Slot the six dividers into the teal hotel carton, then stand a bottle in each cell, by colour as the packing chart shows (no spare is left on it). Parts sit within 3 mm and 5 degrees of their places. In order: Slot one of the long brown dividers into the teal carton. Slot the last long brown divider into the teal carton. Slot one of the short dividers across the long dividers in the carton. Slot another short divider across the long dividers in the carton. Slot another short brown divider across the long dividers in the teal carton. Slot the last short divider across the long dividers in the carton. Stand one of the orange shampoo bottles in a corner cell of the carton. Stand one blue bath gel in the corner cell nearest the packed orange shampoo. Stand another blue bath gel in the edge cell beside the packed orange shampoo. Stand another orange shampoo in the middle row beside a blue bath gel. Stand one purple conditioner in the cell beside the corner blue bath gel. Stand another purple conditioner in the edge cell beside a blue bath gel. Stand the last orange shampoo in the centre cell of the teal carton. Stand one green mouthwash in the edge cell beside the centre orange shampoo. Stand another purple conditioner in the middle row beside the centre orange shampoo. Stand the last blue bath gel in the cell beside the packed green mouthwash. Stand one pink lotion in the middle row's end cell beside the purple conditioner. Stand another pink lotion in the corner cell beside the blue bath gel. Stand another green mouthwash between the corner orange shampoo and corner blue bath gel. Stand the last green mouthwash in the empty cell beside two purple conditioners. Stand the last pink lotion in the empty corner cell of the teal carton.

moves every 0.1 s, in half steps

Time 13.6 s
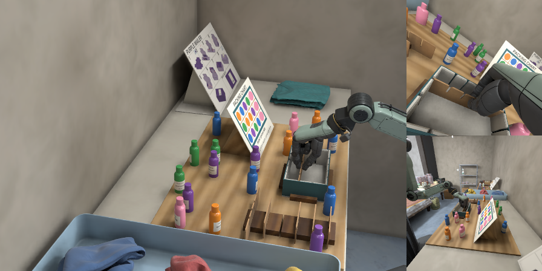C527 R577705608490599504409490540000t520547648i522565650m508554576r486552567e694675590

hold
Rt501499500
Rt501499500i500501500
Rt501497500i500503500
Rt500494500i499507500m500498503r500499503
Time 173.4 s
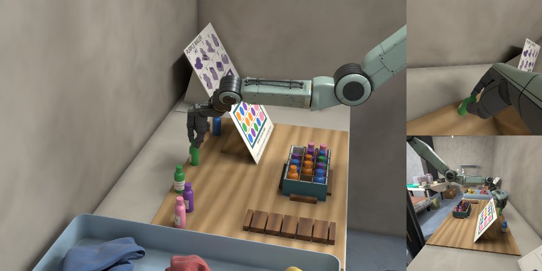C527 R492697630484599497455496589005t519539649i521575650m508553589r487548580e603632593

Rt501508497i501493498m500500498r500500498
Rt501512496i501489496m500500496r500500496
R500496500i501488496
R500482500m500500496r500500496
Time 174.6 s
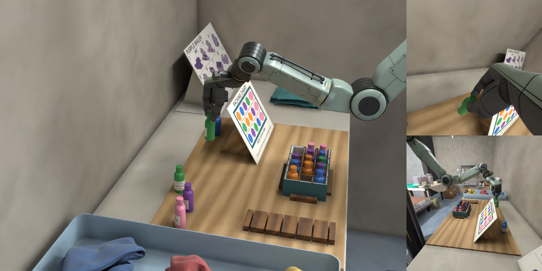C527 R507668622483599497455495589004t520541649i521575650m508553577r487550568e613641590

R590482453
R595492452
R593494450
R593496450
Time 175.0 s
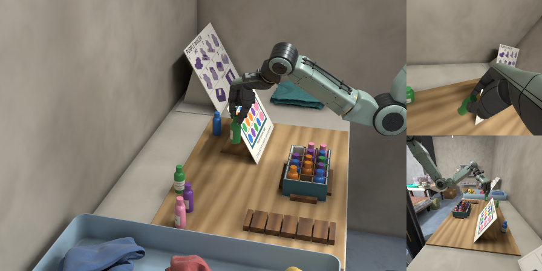C527 R527666611483599497455495589004t520541649i521575650m508554576r487551567e628651585

R593496452
R595496452
R595496452
R595498450
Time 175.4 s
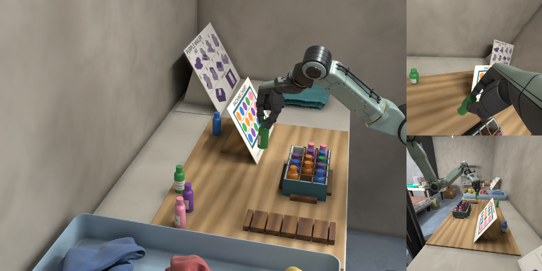C527 R548665600483599497455495589004t520541649i521575650m508554576r487551567e645657581

R595498450
R595502450
R593510452
R583526457
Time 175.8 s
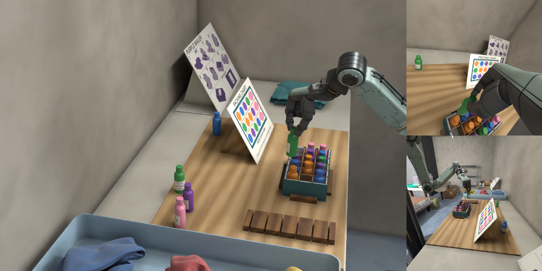C527 R568666590483599497455495589004t520541649i521575650m508554576r487551567e662660580

R569542463
R544546475
R522540490
R507526498
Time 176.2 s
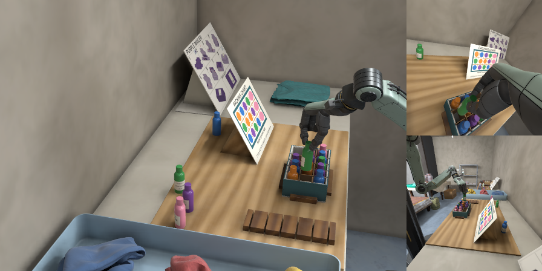C527 R576675585484599497455495589004t520541649i521575650m508554576r487551567e675661583

hold
R500502500
Rt502511497r500501500
hold
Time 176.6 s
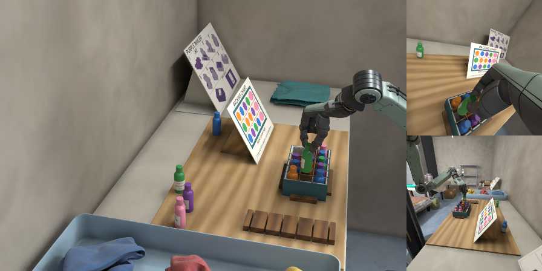C527 R576675585484599497455496589004t520541649i521575650m508554576r487551567e676661583

R502512499
R504528495
R504548495
R502562499
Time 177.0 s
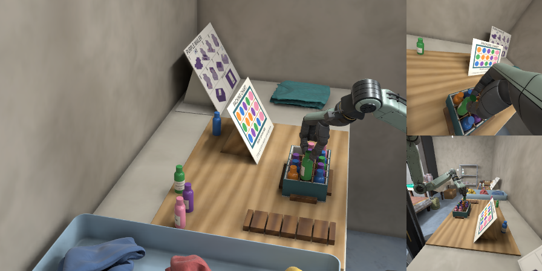C527 R577683585484599497455496589004t520541649i521575650m508554576r487552567e679661584

R502564501
R502558501
R500542500
R500528500t501510497i501490497
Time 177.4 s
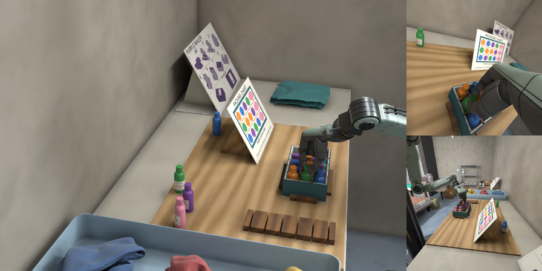C527 R577694585484599497455496589004t520541649i521575650m508554576r487552567e683660585

R500514500t501505499i501495499
R500508500t500499500i501500500
Ri500501500
Rt500499500
Ri499501500
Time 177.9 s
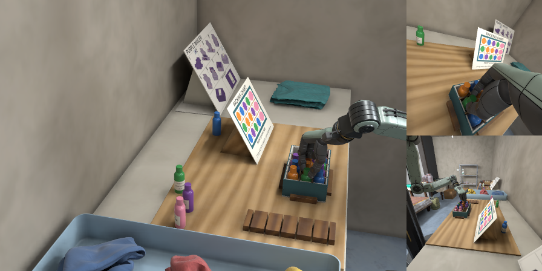C527 R577696585484599497455496589007t520539649i521577650m508554576r487552567e684660586

Rt500498500i500502500
Rt500493500i499506500m500500502r500499502
Rt500493500m500499506r500498506
Ri499503500m500498509r500497508
Ri500499500m500499509r500498508
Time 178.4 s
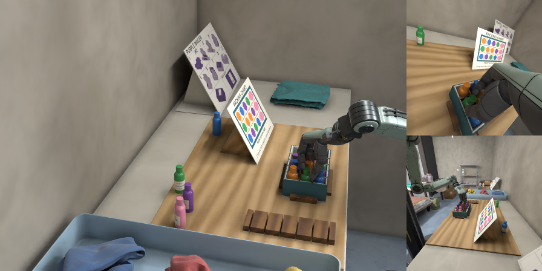C527 R577696585484599497455496589016t520532649i520582650m508552582r487549573e684660586

R500490500m500498505r500499506
R500474500m499500503
R485466502501498498500m499501502r500500502
R464466502502494499500
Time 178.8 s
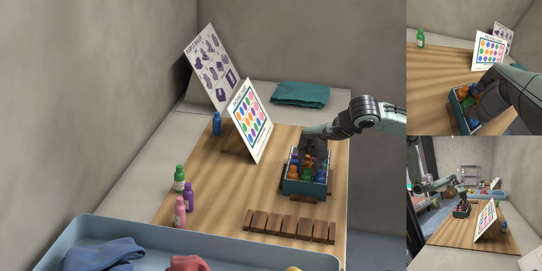C527 R576691585485599497455496589015t520532649i520581650m508552588r487548579e681660585

R437474503502484499500m500501502
R416484503502472499500
R405490504504462499500
R399494504504456499500
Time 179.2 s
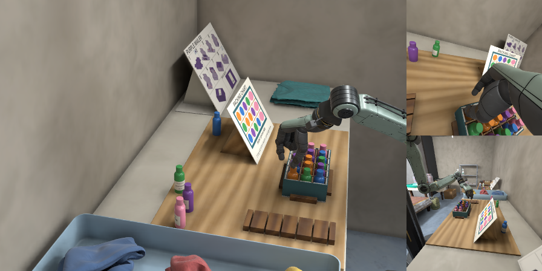C527 R559687586487599496438495578016t520532649i521581650m508552590r487548580e668661581

R397498504504454499500
R397500504506454502500
R397500504506454502500
R397500504504454499500
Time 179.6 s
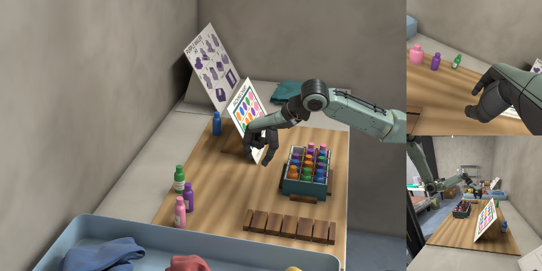C527 R536687587490599496415493552016t520532649i521581650m508553590r487548580e652659581

R397500504504454499500
R397500504504452501500
R397500504504452501500
R397500504504454501500
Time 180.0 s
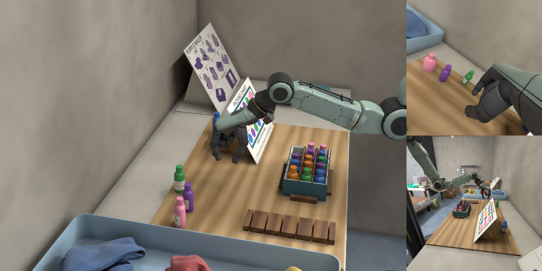C527 R514687588493600497402494518016t520532649i521581650m508553590r487548580e632652584

R405500504504458501500
R416502503504464501500
R422502503504466501500
R429502501502474501500
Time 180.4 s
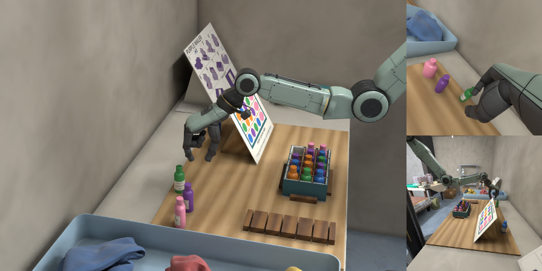C527 R494687589495600498401495489016t520532649i521581650m508553590r487548580e612640589

R434504500500480500500
R446508501500486500500
R460508501501494502500
R477508500
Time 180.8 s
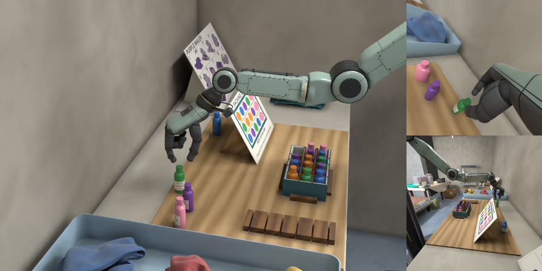C527 R482689589496600499402495478016t520532649i521581650m508553590r487548580e598628591

R490504497499500502500
hold
hold
hold
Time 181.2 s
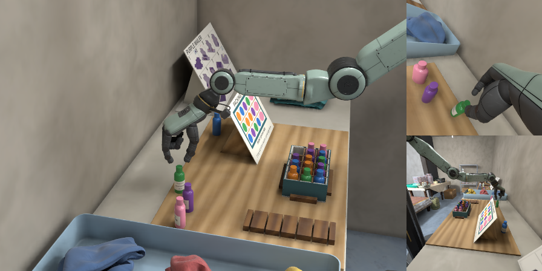C527 R481689589495600498403495478016t520532649i521581650m508553590r487548580e597627591

hold
R502514501
R502530501
R500534500
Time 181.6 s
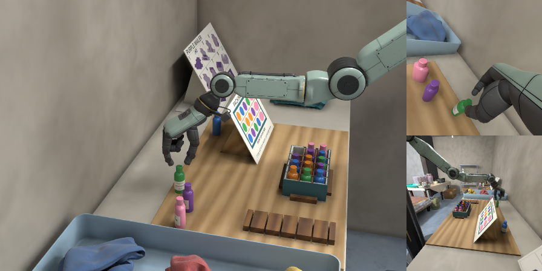C527 R481692589495600498402495478016t520532649i521581650m508553590r487548580e597626591

R500530500
R500518500
hold
hold
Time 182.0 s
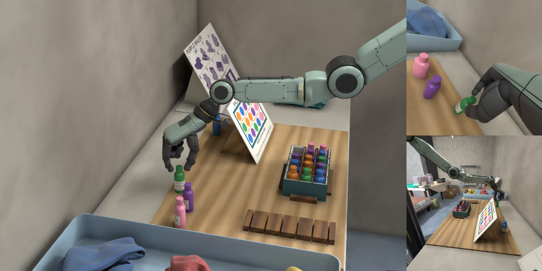C527 R481696589495600498403495478016t520532649i521581650m508553590r487548580e596625591

Rt500502500i500499500
Rt499506500i500496500
hold
Rt499505500i500495500
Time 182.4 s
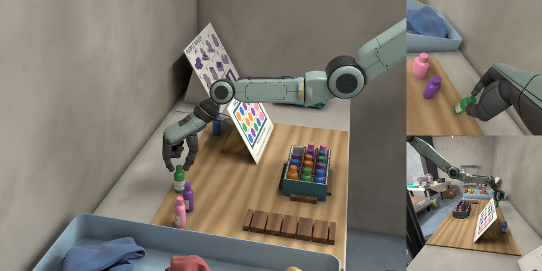C527 R481696589495600498402495478010t519536649i521578650m508553590r487548580e596625591

Rt500505500i500495500
Rt500505500i500495500
Rt500501500i500499500
Rt501505498i501494498m500500498r500500499
Rt501510496i502490496m500499496r500500496
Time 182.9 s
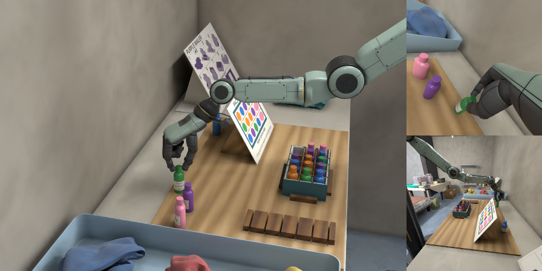C527 R481696589495600498402495478005t519539649i521575650m508553589r487548579e596625591

Rt501513496i502488496
R500496500m500500496r500500496
R500482500m500500496r500500497
R502466501m500500496r500500497
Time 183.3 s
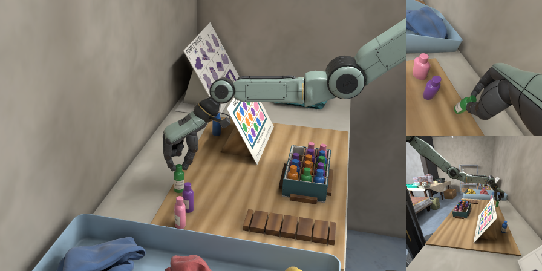C527 R481695589495600498402494479004t519540648i521574650m508552584r487548574e597626591

R506440502m500500496r500501497
R513420504500498500500
R527416508500496500500m500500496r500501497
R540426512501494498500
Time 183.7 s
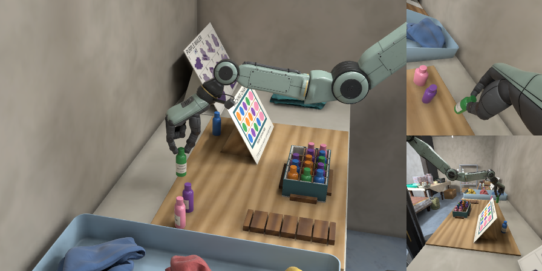C527 R484680590494600498403494477004t519540648i521574650m508552579r487549571e601630592

R558440516501494498500m500501497r500501497
R575454521501492498500
R590470526499492498500
R596482527499492498500t502512496m500501499r500502499
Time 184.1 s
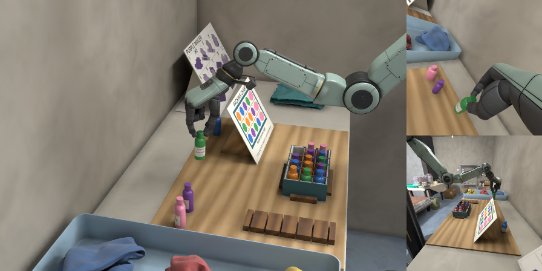C527 R499669594494600498404494472004t519540648i521574650m508553577r487550568e611639594

R599492530501492498500
R600496529499490498500
R601498531499490498500
R601496531501492498500
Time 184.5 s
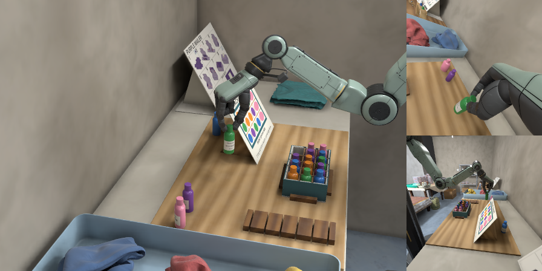C527 R521667601494600498406493466005t520540648i521574650m508554576r487552567e627649596

R600496529501492496500
R600498529499490496500
R599498530499490498500
R601498531499492498500
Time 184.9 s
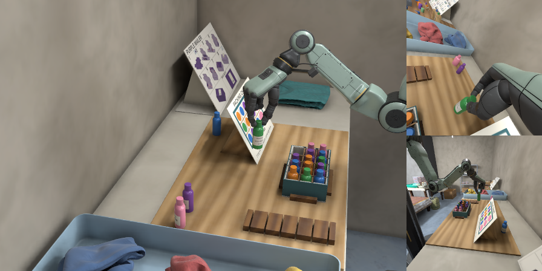C527 R543667607494600498408493461005t520540648i521574650m508554576r487552567e641655596

R601500531501492498500
R600506529501492498500
R594516527499492496500
R582528526499494496500
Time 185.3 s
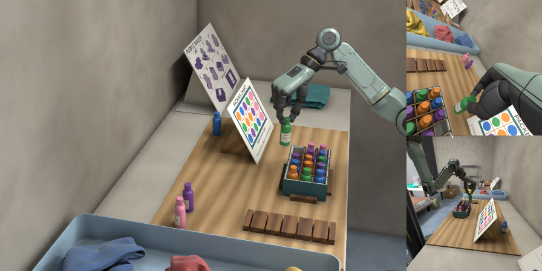C527 R565668613494600497411494456005t520540648i521574650m508554576r487552567e654658594

R561536519
R533536509501498498500
R512526503
R504512501
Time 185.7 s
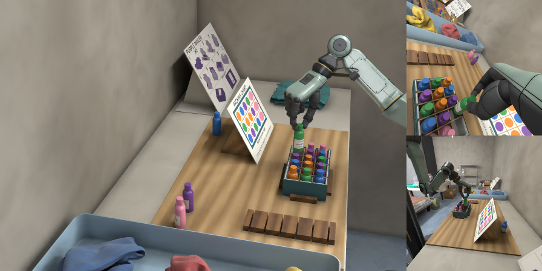C527 R573674616495600497411494454005t520540648i521574650m508554576r487552567e662660591

hold
hold
R499518502
R501538502499500502500
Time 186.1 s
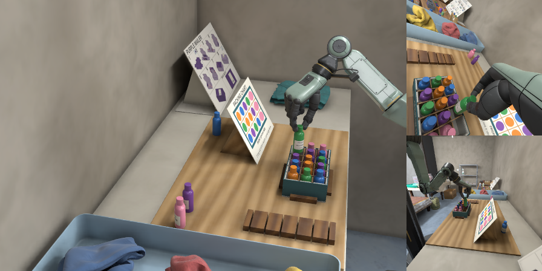C527 R574677616495600497411495454005t520540648i521574650m508554576r487552567e662660590

R502556501
R500564500
R500562500
R500554500
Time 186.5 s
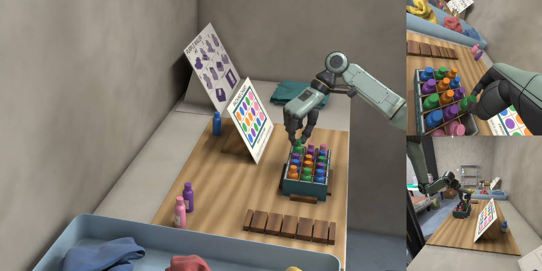C527 R574690616495600497411494454005t520540648i521574650m508554576r487552567e666660587

R500538500
R500522500t501509498i501491498
R502512501t500503499i500497499
R500506500t500499500i500500499
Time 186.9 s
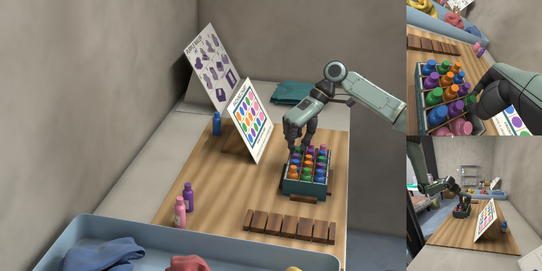C527 R574696616495600497411494454005t520540648i521574650m508554576r487552567e668661586

R501504498i500501500
Rt500499500
Ri500501500
Rt501497500i500503500
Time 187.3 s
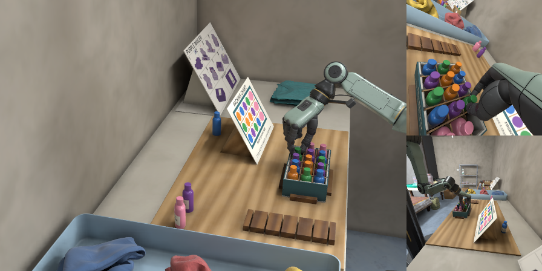C527 R574696616495600497411494454008t519538648i521576650m508554576r487552567e668661586

Rt501495500i500504500
Rt500496500m500500501r500500501
R500496500t499497500m500499506r500498505
R500482500i499501500m500500507r500498506
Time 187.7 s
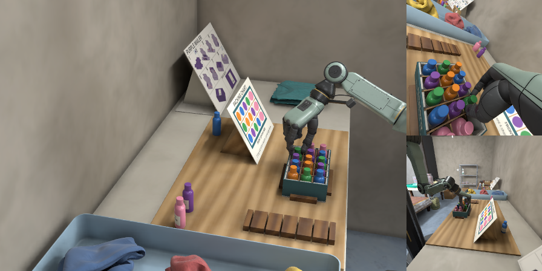C527 R574696616495600497411494454014t520533648i521580650m508554578r487551569e668661586

R496468499t500498500m500500506r500499506
R481458486500498500500m500502504r500499506
R463456471m500500503r500499505
R440468454502494501500m500500503r500498504
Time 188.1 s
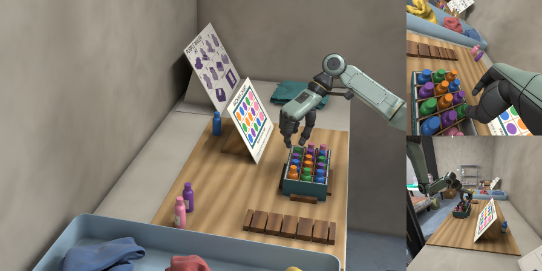C527 R570688613494600497412494453016t520532648i520581650m508554585r487549577e665660588

R423482441503492503500
R417490435503490503500m500500502
R415496434503488503500m500500502r500500501
R415500434503488505500
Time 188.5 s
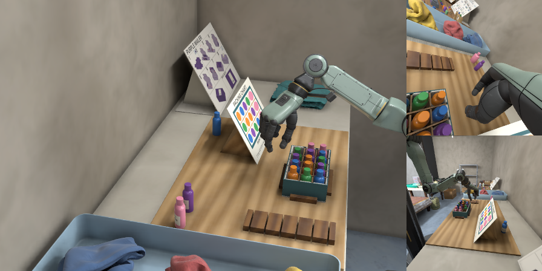C527 R552685600494600500416495447016t520532648i520581650m508554587r487548579e653659590

R415502434503488505500m500499502
R415502434503488505500
R415502432503488505500
R415502432503488505500
